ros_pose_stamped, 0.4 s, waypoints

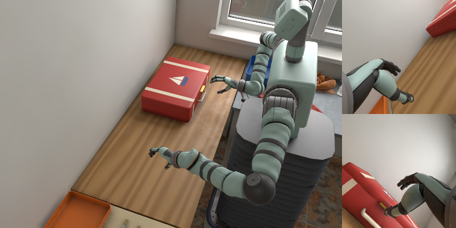R 339 -231 137, 79 5 -61, 61 4 79, 61, tips 12 2 104, 18 77 105, 4 76 105. L 431 348 143, 37 -11 -92, -88 28 -38, 63, tips 13 -2 104, 18 -77 106, 3 -77 105. Base. Camera 146 1166 1171, 22 -71 -67, -94 -33 4
right_pose: {position: {x: 0.3386, y: -0.2315, z: 0.1365}, orientation: {x: 0.613, y: 0.654, z: 0.322, w: 0.304}}
right_gripper: {position: 0.0615}
right_thumb: {thumb_x: 0.0122, thumb_y: 0.0025, thumb_z: 0.1045}
right_index: {index_x: 0.0179, index_y: 0.0767, index_z: 0.1053}
right_middle: {middle_x: 0.0036, middle_y: 0.0765, middle_z: 0.1051}
left_pose: {position: {x: 0.4311, y: 0.3475, z: 0.1430}, orientation: {x: -0.578, y: 0.792, z: -0.156, w: 0.117}}
left_gripper: {position: 0.0632}
left_thumb: {thumb_x: 0.0125, thumb_y: -0.0016, thumb_z: 0.1045}
left_index: {index_x: 0.0182, index_y: -0.0774, index_z: 0.1056}
left_middle: {middle_x: 0.0032, middle_y: -0.0772, middle_z: 0.1054}
base: {forward: 0.0000, left: 0.0000, turn_left: 0.000}

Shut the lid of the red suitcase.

right_pose: {position: {x: 0.3243, y: -0.2222, z: 0.1443}, orientation: {x: 0.613, y: 0.672, z: 0.306, w: 0.281}}
right_gripper: {position: 0.0759}
right_thumb: {thumb_x: 0.0122, thumb_y: -0.0045, thumb_z: 0.1045}
right_index: {index_x: 0.0180, index_y: 0.0831, index_z: 0.1053}
right_middle: {middle_x: 0.0036, middle_y: 0.0833, middle_z: 0.1051}
left_pose: {position: {x: 0.4312, y: 0.3476, z: 0.1426}, orientation: {x: -0.578, y: 0.792, z: -0.156, w: 0.116}}
left_gripper: {position: 0.0764}
left_thumb: {thumb_x: 0.0125, thumb_y: 0.0052, thumb_z: 0.1045}
left_index: {index_x: 0.0182, index_y: -0.0836, index_z: 0.1056}
left_middle: {middle_x: 0.0031, middle_y: -0.0838, middle_z: 0.1054}
